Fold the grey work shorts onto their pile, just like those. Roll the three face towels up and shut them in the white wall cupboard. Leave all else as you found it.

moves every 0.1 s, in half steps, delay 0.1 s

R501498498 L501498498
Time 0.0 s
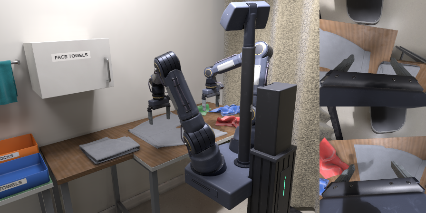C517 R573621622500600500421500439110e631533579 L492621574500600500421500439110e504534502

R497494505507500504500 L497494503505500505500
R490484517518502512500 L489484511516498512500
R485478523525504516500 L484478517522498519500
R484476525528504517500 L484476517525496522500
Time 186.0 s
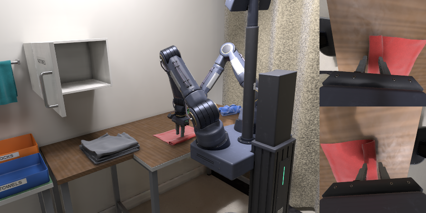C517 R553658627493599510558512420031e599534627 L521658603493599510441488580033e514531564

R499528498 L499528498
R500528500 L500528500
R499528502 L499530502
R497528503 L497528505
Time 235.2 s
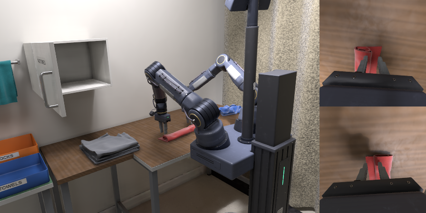C517 R544660663503600496564495423030e599552641 L496659622504600496436506577030e490550564

R484504509 L476506511
R480508510 L474510511
R483512507 L482512509502500501500
R490514503500502500500 L489514505
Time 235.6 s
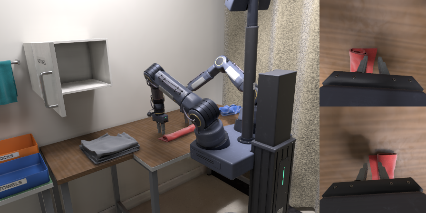C517 R540661665503600496564495423030e596556642 L491661624504600496436505577030e489553565

R496516501 L494518502
R500520500 L499522498
R503524497 L503524495
R508522492 L506522490
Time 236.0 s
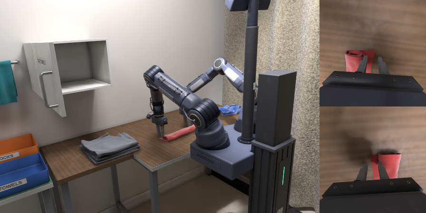C517 R540666665504600496563495423030e595558643 L491666625503600496436505577030e489556567

R509516487 L509518487
R508508490 L508508490
hold
hold
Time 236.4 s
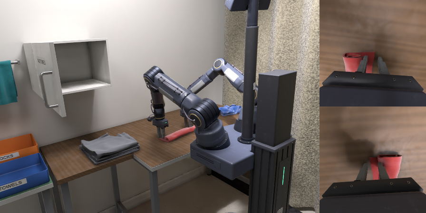C517 R541668663503600496563495423030e595559643 L492668623503600497436505577030e489556567

hold
L501500498
L501504498
R501504498 L501506498
L502506499
hold
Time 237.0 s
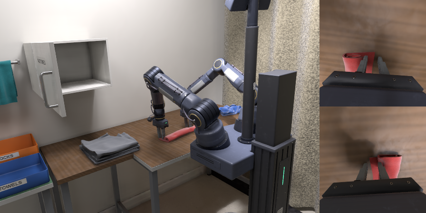C517 R541668663503600496563495423030e595559643 L492669623503600497436505577030e488557567

L501502498
R501504498495500497492 L501502498495500497492
R501504498490500492500 L501502498489500491500
R501502498487500491485 L502502499487500489485
